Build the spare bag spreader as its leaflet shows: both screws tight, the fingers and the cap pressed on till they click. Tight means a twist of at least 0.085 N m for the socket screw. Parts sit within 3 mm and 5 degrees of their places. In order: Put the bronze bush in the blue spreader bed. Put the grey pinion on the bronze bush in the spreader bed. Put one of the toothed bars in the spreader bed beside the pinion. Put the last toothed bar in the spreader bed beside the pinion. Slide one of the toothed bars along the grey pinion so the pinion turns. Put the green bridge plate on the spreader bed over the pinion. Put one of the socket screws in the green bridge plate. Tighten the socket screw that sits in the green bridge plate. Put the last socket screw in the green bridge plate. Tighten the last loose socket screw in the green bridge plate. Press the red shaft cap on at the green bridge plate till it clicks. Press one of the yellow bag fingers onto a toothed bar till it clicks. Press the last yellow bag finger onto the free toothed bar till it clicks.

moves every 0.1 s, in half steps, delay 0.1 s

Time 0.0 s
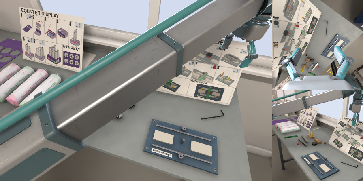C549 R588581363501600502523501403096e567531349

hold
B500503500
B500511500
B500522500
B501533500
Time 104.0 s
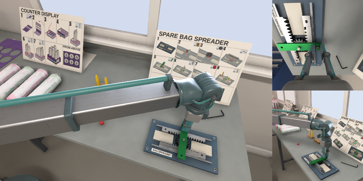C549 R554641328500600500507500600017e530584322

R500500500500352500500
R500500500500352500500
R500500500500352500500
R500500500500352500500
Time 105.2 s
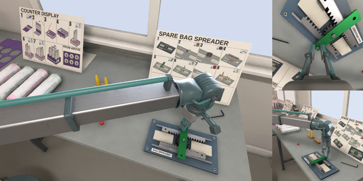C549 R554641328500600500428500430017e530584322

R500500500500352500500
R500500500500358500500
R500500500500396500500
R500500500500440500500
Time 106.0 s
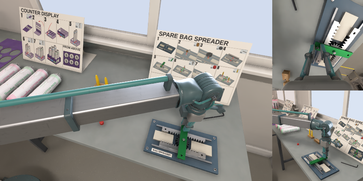C549 R554641328500600500506500400017e530584322

hold
hold
hold
hold
hold
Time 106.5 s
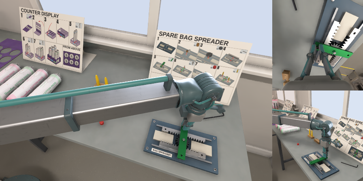C549 R554641328500600500506500400008e530584322

R500500500500506500500
R500500500500542500500
R500500500500584500500
R500500500500618500500
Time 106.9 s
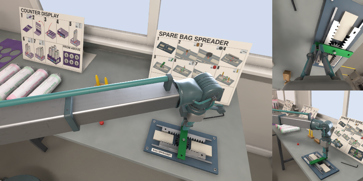C549 R554641328500600500496500400008e530584322

R500500500500634500500
R500500500500640500500
R500500500500642500500
R500500500500642500500
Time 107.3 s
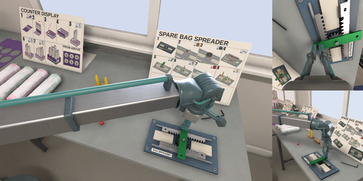C549 R554641328500600500432500427008e530584322

R500500500500642500500
R500500500500642500500
R500500500500644500500
R500500500500644500500
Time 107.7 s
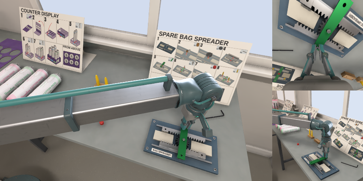C549 R554641328500600500400500495008e530584322

R500500500500644500500
R500500500500642500500
R500500500500642500500
R500500500500642500500
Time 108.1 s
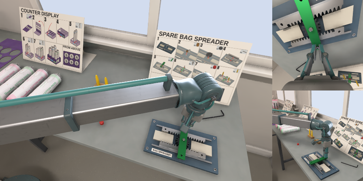C549 R554641328500600500426500567008e530584322

R500500500500644500500
R500500500500644500500
R500500500502644501500
R500500500500642500500
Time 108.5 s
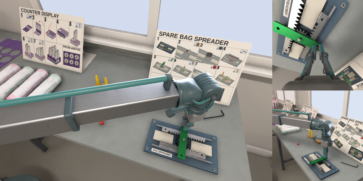C549 R554641328500600500494500600008e530584322

R500500500500642500500
R500500500500642500500
R500500500500644500500
R500500500500644500500
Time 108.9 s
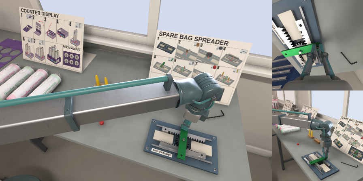C549 R554641328500600500565500576008e530584322

R500500500500644500500
R500500500500642500500
R500500500500642500500
R500500500500642500500
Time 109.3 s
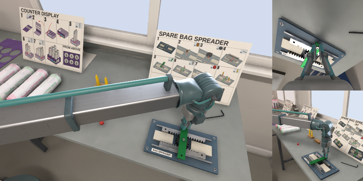C549 R554641328500600500600500508008e530584322

R500500500500640500500
R500500500500628500500
R500500500500610500500
R500500500498590499500
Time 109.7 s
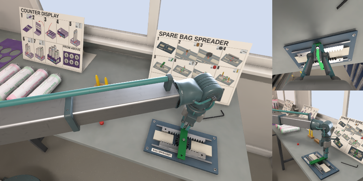C549 R554641328500600500580500439008e530584322

R500500500498574499500
R500500500500560500500
R500500500500548500500
R500500500500532500500
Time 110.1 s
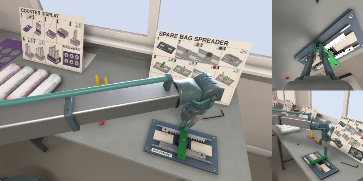C549 R554641328500600500550500413008e530584322

hold
hold
hold
hold
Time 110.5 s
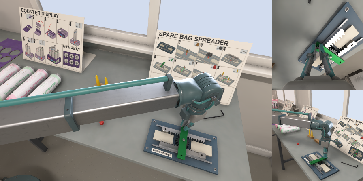C549 R554641328500600500540500409009e530584322

R500500500500500500514
R500500500500500500508
hold
hold
R500498500
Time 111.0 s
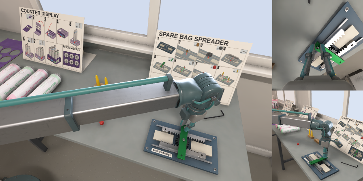C549 R554641328500600500540500409017e530584322

R499480502500494500500
R492460506500484500500
R477448517500452500500
R461450530500420500500
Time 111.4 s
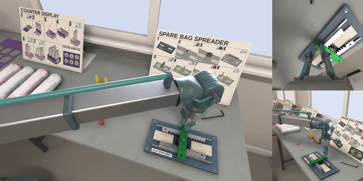C549 R553636328500600500548500412017e529580323

R449466538500394500500
R444480541500382500500
R442492543500378500500
R442496543500376500500
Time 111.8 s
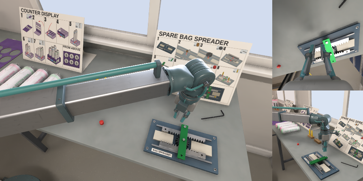C549 R545632335500600500589500454017e521576328

R441498544500374500500
R441500544500374500500
R442500543500374500500
R441500544502374501503
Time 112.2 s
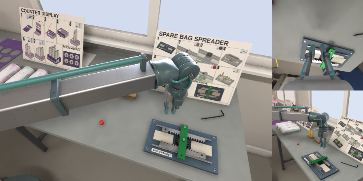C549 R536632342501600500598499521017e512576334

R441500544499374502500
R441500544499374502500
R441500544500374500500
R441500544500376500500
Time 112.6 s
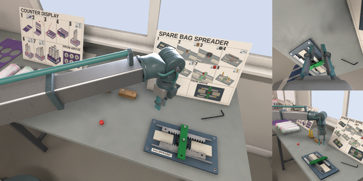C549 R527632349500600500563500578020e503576340

R442500543502376501500
R443500546500376500500
R441500544500374500500
R441500544500374500500
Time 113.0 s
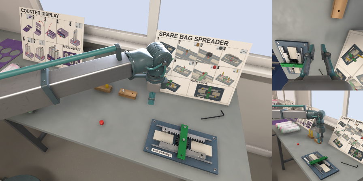C549 R518632356500600500500500600020e495576346

R441500544500374500500
R442500543499374502500
R442500543499374502500
R441500544500374500500
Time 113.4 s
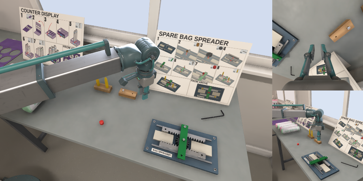C549 R508632363500600500436500577020e486576352

R441500544500376500500
R441500544500376500500
R441500544500376500500
R441500544500374500503
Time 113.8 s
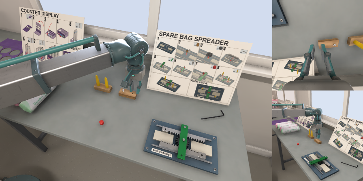C549 R499632370500600500402500520020e477576358

R441504544500374500500
R442510543500376500500
R448526540500388500500
R456540533500404500500
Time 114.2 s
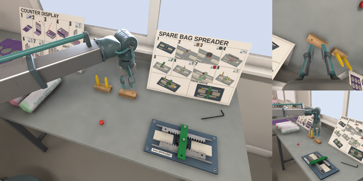C549 R490633377500600500411500455023e469577363

R471544522500436500500
R484538513499464502500
R495526503
R499514502
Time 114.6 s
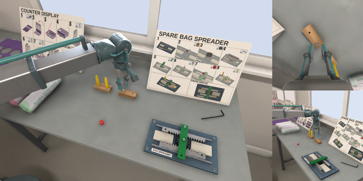C549 R487639379500600499427500432023e466583366

R500508500
hold
hold
hold
